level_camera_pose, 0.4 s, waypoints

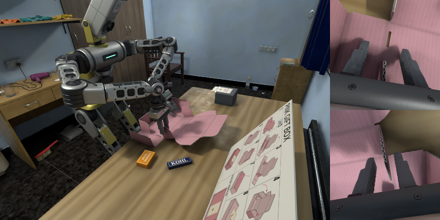R -30 470 647, 12 99 -2, -51 5 -86, 30. L 21 502 865, 57 74 -36, -53 0 -85, 50. Base. Camera 528, -3 49 87, 100 6 0
R492617412512599498449505414030 L505626466557574464447500415050 B500500500

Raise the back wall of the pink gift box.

R495618409479596517448504414018 L507627466558573464447500415050
